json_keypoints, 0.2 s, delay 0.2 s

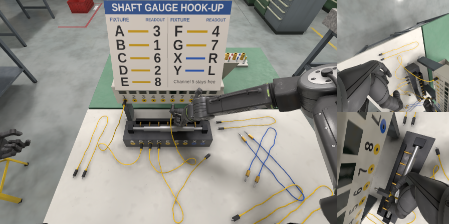R 542 -10 199, 44 84 -33, 2 -37 -93, 0, tips 14 30 91, 16 43 92, 6 38 52, -8 36 47, -19 35 42. L 363 442 314, 36 -92 -16, -1 -17 98, 23, tips 13 -15 90, 14 -64 91, 5 -36 63, -8 -34 56, -18 -33 50. Base. Head 0 53. Camera 128 2 754, 61 0 -80, 0 -100 0
{"right": {"points": [489.2, -110.3, 237.7, 542.1, -6.4, 207.8, 542.4, -13.8, 189.3], "thumb": [13.5, 30.2, 90.5], "index": [15.9, 43.4, 91.6], "middle": [5.8, 38.2, 52.3], "ring": [-8.2, 35.8, 46.7], "little": [-18.6, 35.5, 42.4]}, "left": {"points": [320.1, 552.6, 333.0, 362.9, 438.5, 335.0, 363.2, 446.0, 292.4], "thumb": [13.2, -14.6, 90.3], "index": [13.6, -64.5, 90.9], "middle": [4.9, -36.4, 62.7], "ring": [-8.3, -34.0, 55.6], "little": [-18.3, -33.2, 50.4]}, "base": [0.0, 0.0, 0.000], "head": [-0.002, 0.919]}

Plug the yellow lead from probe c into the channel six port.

{"right": {"points": [489.7, -110.4, 237.4, 542.7, -6.5, 207.4, 543.0, -14.0, 188.8], "thumb": [14.7, 37.4, 87.3], "index": [17.0, 37.2, 88.2], "ring": [-8.2, 36.7, 46.7], "little": [-18.3, 35.5, 42.4]}, "left": {"points": [320.4, 552.6, 332.9, 363.2, 438.4, 334.8, 363.4, 445.9, 292.3], "thumb": [14.0, -14.9, 90.0], "index": [13.6, -64.6, 90.9], "middle": [4.9, -36.4, 62.8], "ring": [-8.3, -34.0, 54.8], "little": [-18.2, -33.2, 50.5]}, "base": [0.1, 0.0, 0.000]}
